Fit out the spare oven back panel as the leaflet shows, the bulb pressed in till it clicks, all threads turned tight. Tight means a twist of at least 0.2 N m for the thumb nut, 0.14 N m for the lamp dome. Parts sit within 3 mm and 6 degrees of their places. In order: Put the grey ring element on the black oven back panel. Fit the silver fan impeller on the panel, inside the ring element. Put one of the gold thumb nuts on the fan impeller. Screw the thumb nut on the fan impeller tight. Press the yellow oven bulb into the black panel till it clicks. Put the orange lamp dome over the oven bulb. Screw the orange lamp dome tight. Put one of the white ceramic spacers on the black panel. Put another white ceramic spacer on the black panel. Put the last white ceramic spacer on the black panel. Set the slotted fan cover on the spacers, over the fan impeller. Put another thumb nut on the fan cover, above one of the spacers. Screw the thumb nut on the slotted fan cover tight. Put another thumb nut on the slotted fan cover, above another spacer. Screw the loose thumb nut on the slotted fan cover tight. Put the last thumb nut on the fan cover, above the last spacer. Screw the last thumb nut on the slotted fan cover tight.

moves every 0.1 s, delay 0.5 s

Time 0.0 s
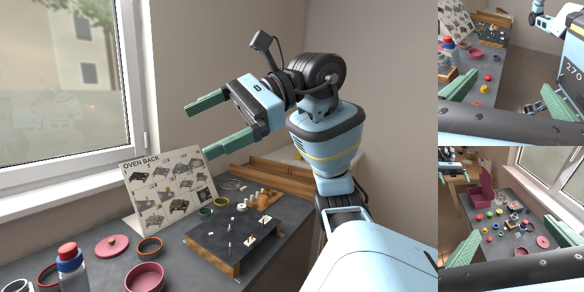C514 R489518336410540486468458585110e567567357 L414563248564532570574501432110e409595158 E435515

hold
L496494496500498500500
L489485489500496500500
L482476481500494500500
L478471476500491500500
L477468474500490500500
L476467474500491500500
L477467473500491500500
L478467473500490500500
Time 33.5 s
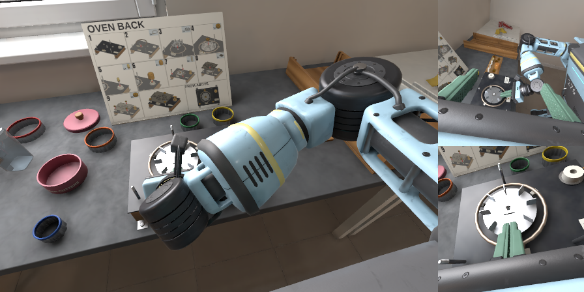C548 R475606322484564575598500521001e550551314 L428520309592532523524500403110e374562248 E486549

hold
R500501500
hold
hold
R500501500499500500512
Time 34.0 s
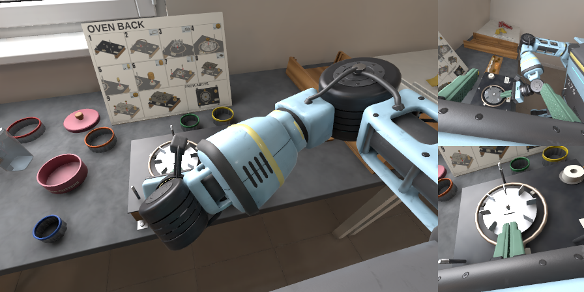C548 R475607322484564575598500521001e550551314 L428520309592532523524500403110e374562248 E486549

hold
hold
hold
hold
hold
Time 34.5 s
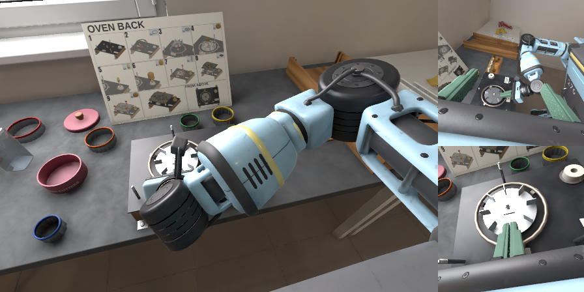C548 R475607322484564575598500521002e549551314 L428520309592532523524500403110e374562248 E486549

R504487503
R508475506500499500500
R513480510497495497500
R517493512493490494505
R519500514492488492500e538484502
R521502515491487492500e537485499
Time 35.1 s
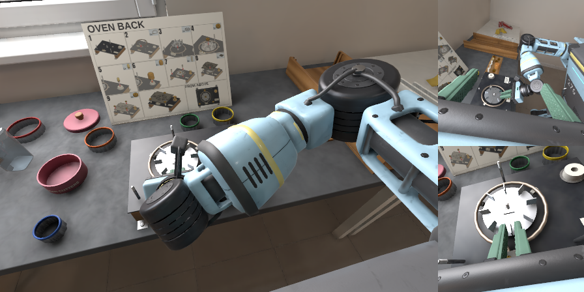C548 R475607322484564575598500521013e550551314 L428520309592532523524500403110e374562248 E486549

R523503516491486491500e538488497
R525504518491486491506e537490495
R526504519490486492500
R526504519490486492500
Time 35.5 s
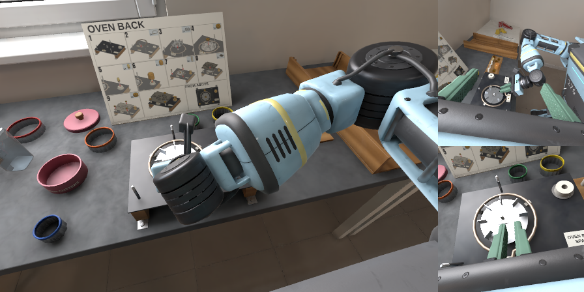C548 R481600326482569570596497528018e560545316 L428520309592532523524500403110e374562248 E486549

R526505518491486491500
R525504517491486491505
R525504517491486491500
R525505517491486491500
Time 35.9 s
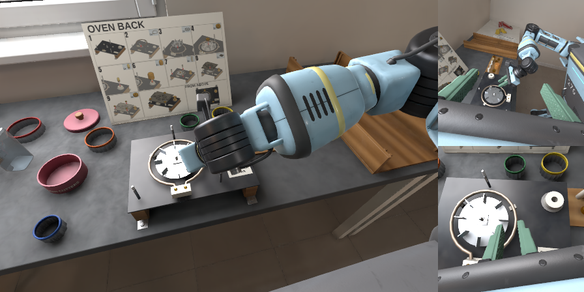C548 R491601333478580556587490548024e576540315 L428520309592532523524500403110e374563248 E486549

R526506517491486491500
R527506518491486491506
R528507519491486491500
R528508519491486491500e498501501
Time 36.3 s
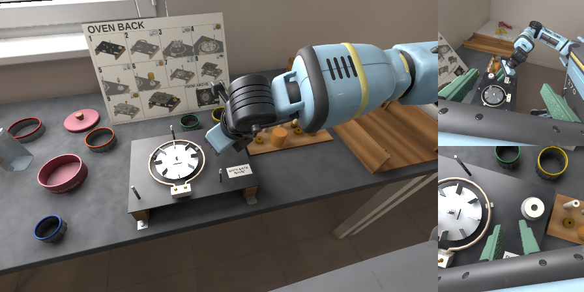C548 R502603341479590538573489567029e588538312 L428520309592532523524500403110e374563248 E486549

R528509519491486491500e495501502
R527508518491487492504
R522507515493489493500
R516505511495492495500
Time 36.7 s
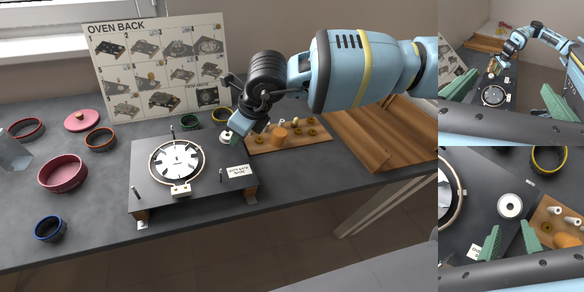C548 R514606349485597521556491582035e592538310 L428520309592532523524500403110e374563248 E486549

R508503505498496497500
hold
R501500500
R500500501500500500500
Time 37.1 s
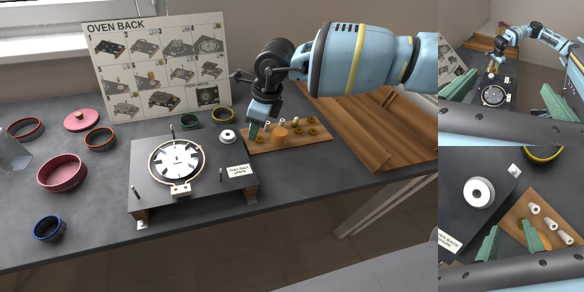C548 R527609356495600505538497593039e591538311 L428520309592532523524500403110e374562248 E486549

R500500501
hold
R500501499
R501511499
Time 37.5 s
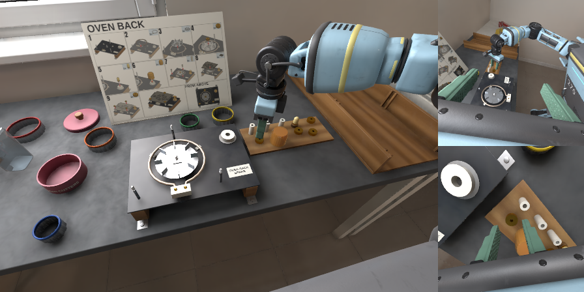C548 R531610359499600500531500595039e589540311 L428520309592532523524500403110e374562248 E486549

R501522500
R501524500
R500520500
R500512500
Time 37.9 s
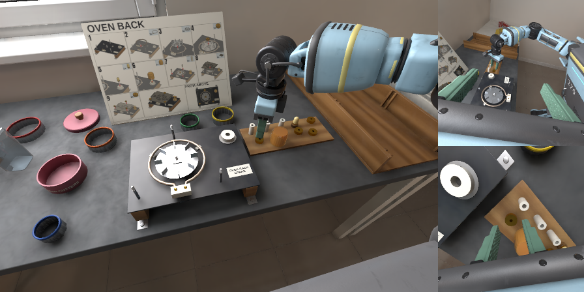C548 R531610359499600500531500595039e589540311 L428520309592532523524500403110e374562248 E486549

hold
hold
R500500500500500499461
hold
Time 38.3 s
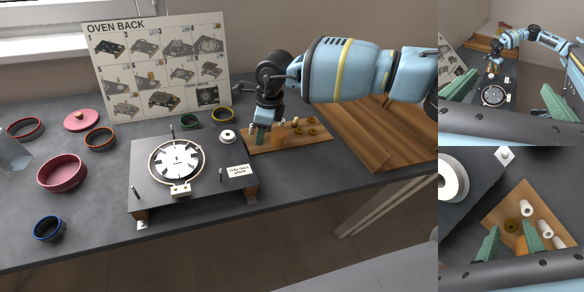C548 R531619359500600500531500595039e588543312 L428520309592532523524500403110e374562248 E486549

R500500500
hold
hold
hold
R498486499
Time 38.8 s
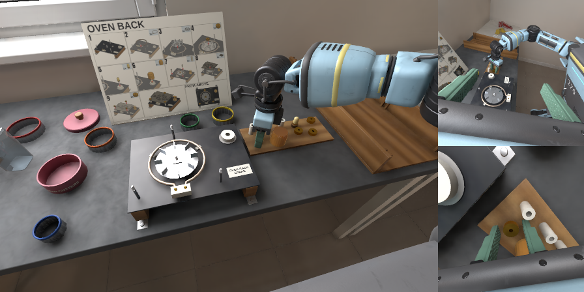C548 R531621359500600500531500595037e588545312 L428520309592532523524500403110e374562248 E486549

R495473497500499500500
R490470495500493500500
R487475493500487500500
R483477493500483500500e492486501
R479478491500482500500
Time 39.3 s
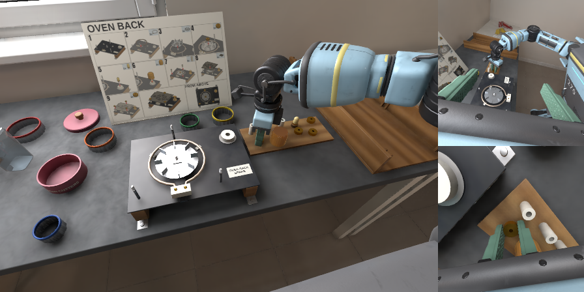C548 R531621359500600500531500595024e588545312 L428520309592532523524500403110e374562248 E486549

R473479487500482500500
R469483485500483500500
R470488487500483500500
R474493488499482500500
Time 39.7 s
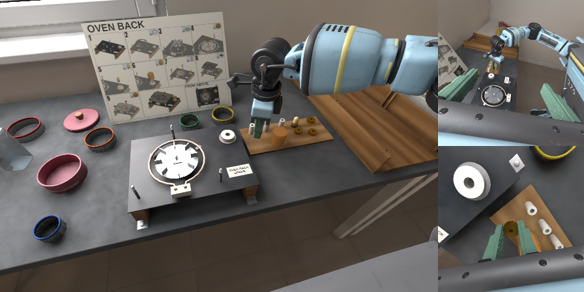C548 R527609357500600500521500598024e587539312 L428520309592532523524500403110e374562248 E486549

R476496488499482501500
R475497488500483501500
R474498487501483500500
R472498487500482500500
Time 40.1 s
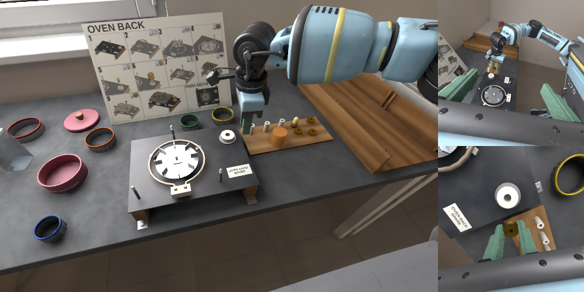C548 R516601352500600501494499600024e581535313 L428520309592532523524500403110e374563248 E486549

R470499486500482500500e476497501
R470500486500483500500
R471500487500483500500
R472500487500482501500
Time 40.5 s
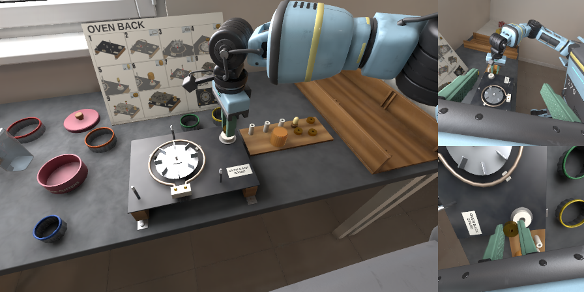C548 R506598348500600500470500595024e573535314 L428520309592532523524500403110e374563248 E486549

R475501489500482501500
R479502491500484500500
R482505491500490500500
R484507492501496500500
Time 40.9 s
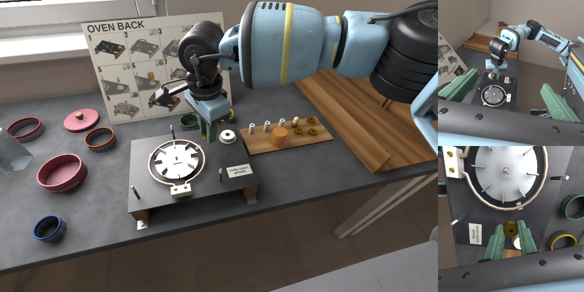C548 R492597341500600500443500582024e563534315 L428520309592532523524500403110e374562248 E486549

R491505495
hold
R500500500
hold
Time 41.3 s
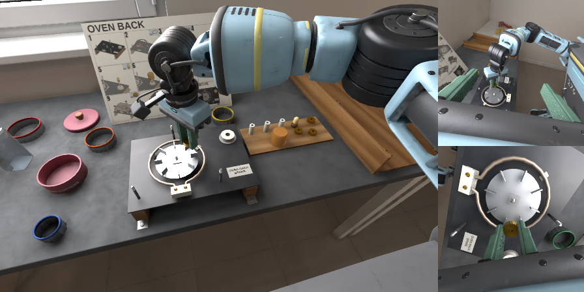C548 R480598336500600500423500564024e554535315 L428520309592532523524500403110e374562248 E486549

R499501500
R495503497499500500500
R491507493
R493509494
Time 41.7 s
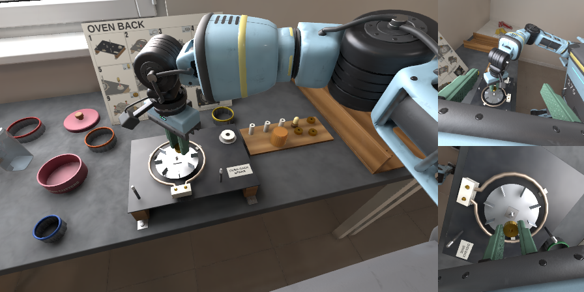C548 R476600334500600501421499561024e550536314 L428520309592532523524500403110e374562248 E486549

R497509498
R499506500
R500502500
hold
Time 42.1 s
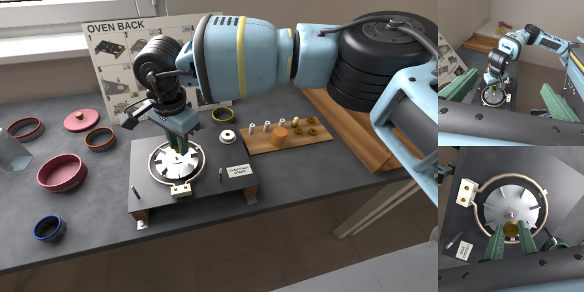C548 R475601334500600500421500561024e549537314 L428520309592532523524500403110e374562248 E486549

hold
R500501500
R500504500
R500506500
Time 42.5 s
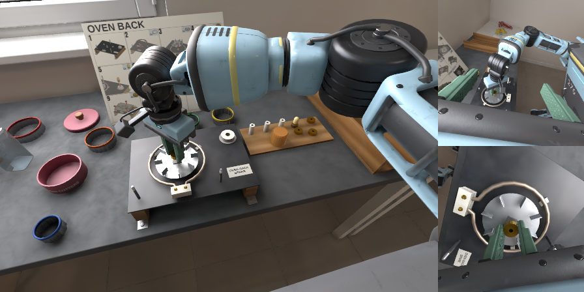C548 R473604332500600500421500561024e547539314 L428520309592532523524500403110e374562248 E486549

R500505500
R500500500
hold
hold
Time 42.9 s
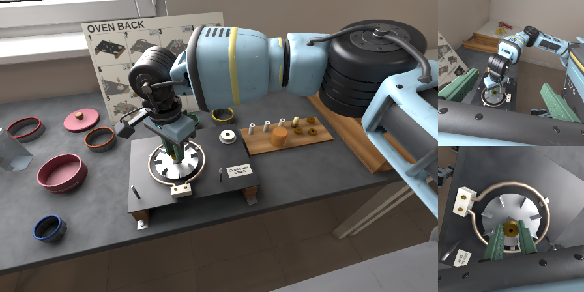C548 R473604332500600500421500561024e547539314 L428520309592532523524500403110e374562248 E486549

hold
hold
hold
R500500500500503500500
R500500500500521500500
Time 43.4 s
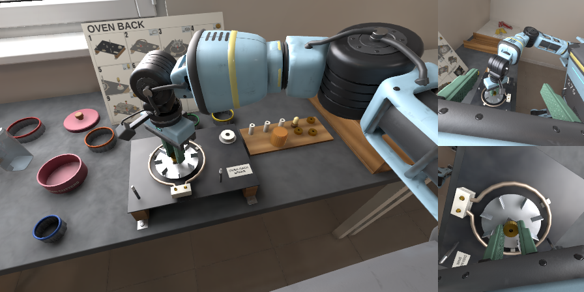C548 R473606332500600500421500561024e547540314 L428520309592532523524500403110e374562248 E486549

R500500500500541500500
R500500500500550500500
R501500500500551500500
R501500500500551499500
R501500500500551499500e498494499
R501500500500552500500
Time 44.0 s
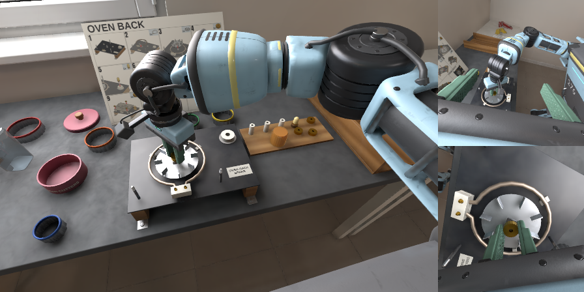C548 R473606332500600500430500571024e547539314 L428520309592532523524500403110e374562248 E486549

R501500500500552500500
R501500500499551499500
R501500500499551499500
R501500500500552500500
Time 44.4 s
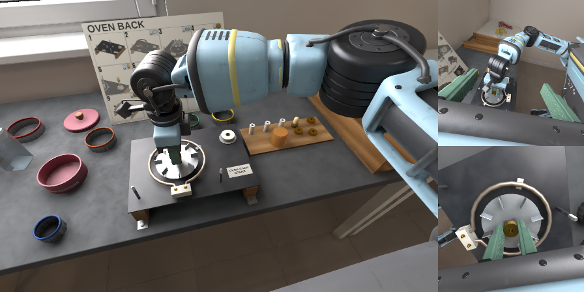C548 R473606332500600500499500600024e547539314 L428520309592532523524500403110e374562248 E486549

R501500500500552500500e500492499
R501500500500551499500
R501500500500551499500
R501500500500551499500
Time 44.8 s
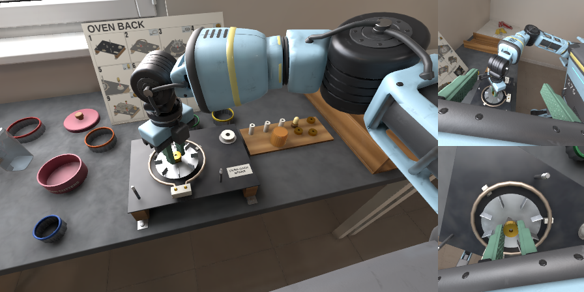C548 R473606332500600500569500572024e546537314 L428520309592532523524500403110e374562248 E486549

R501500499500552499500
R501501499500552499500
R501501499499551499500
R501501499499551499500e496492498
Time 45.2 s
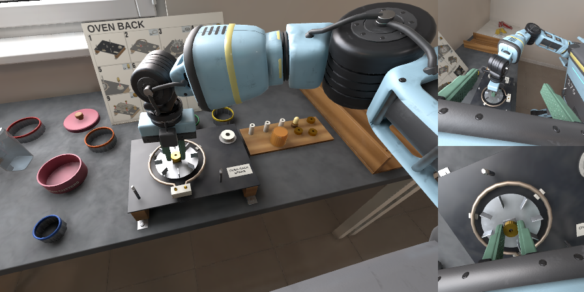C548 R473606332499600500600501502023e546534313 L428520309592532523524500403110e374562248 E486549

R501501499499548499500
R501501499499530499500
hold
hold
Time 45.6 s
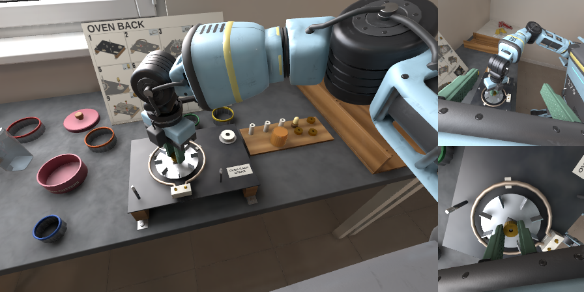C548 R473606332499600501572501431023e546532313 L428520309592532523524500403110e374562248 E486549

hold
R501501499499500500512
hold
hold
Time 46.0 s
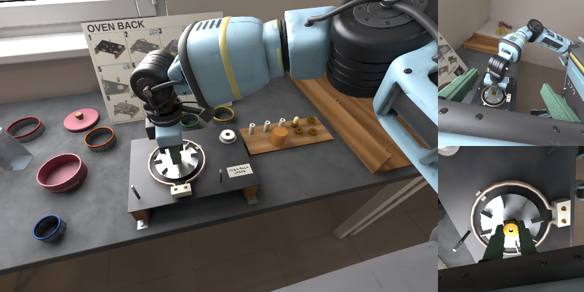C548 R473605332499600501517501401023e544529312 L428519309592532523524500403110e374562248 E486549

hold
R500500500500488500500
R500500500500466500500
R500500500500452500500
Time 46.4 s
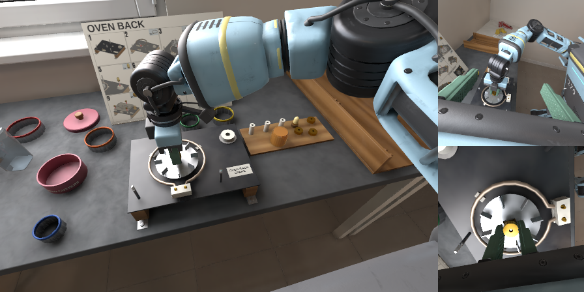C548 R473606332499600500515500401031e544529312 L428519309592532523524500403110e374562248 E486549

R499499501500448500500
R500499501500447500500
R500500500500446501500
R500500500500446501500
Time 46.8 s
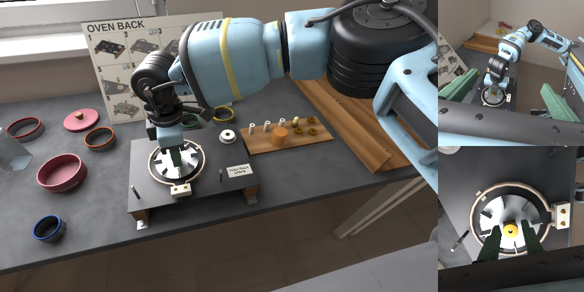C548 R474606332500600500529500404035e545530312 L428519309592532523524500403110e374562248 E486549

R500500500500447500500e501502500
R499500500500447500500
R499500499500447501500
R500501499500447501500
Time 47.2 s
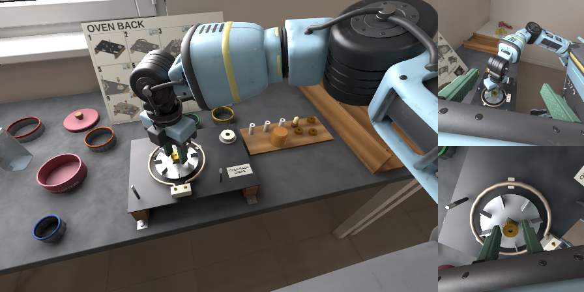C548 R473606332500600500584500445035e545533313 L428519309592532523524500403110e374562248 E486549

R500500500500447500500
R500500500500446500500
R500500500500446501500
R500500501500447501500e502500500
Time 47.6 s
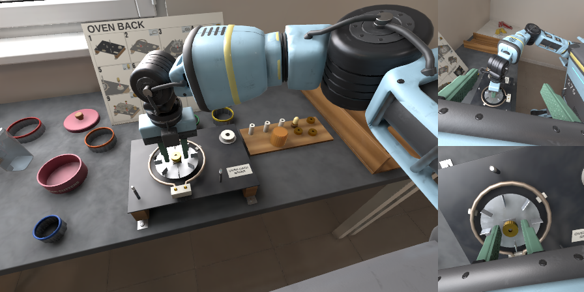C548 R473606332500600500597500523035e546535313 L428520309592532523524500403110e374562248 E486549

R500500500500447500500
R500500500500447500500
R500500500500447500500
R500500501500447501500
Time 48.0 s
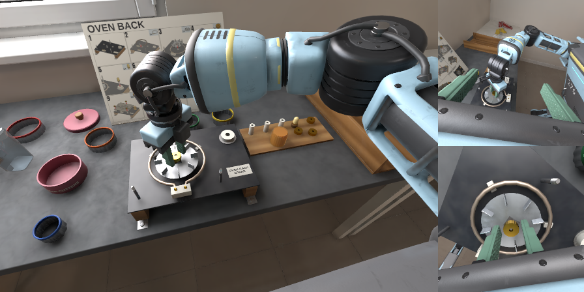C548 R473606332500600500541500591035e546538314 L428520309592532523524500403110e374562248 E486549

R500500500500446501500
R500500500500446500500
R500500500500447500500
R499500500500447501500
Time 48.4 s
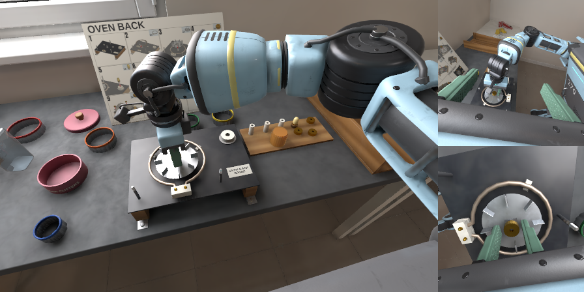C548 R473606332500600500463500593035e547539314 L428520309592532523524500403110e374563248 E486549

R500500500500447501500e501498500
R500500500500447500500
R500499500501447500500
R500500500500447500500
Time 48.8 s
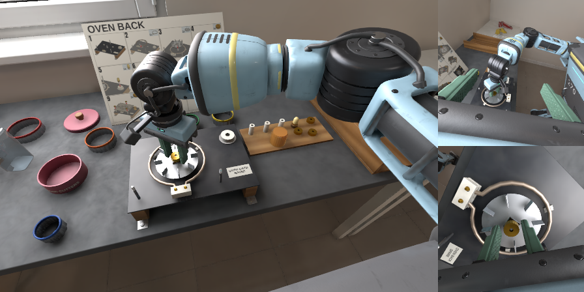C548 R473606332500600500407500537035e547541314 L428520309592532523524500403110e374563248 E486549

R500500500500447500500
R500500500500458500500
R500500500500480500500
R500500500500495500500
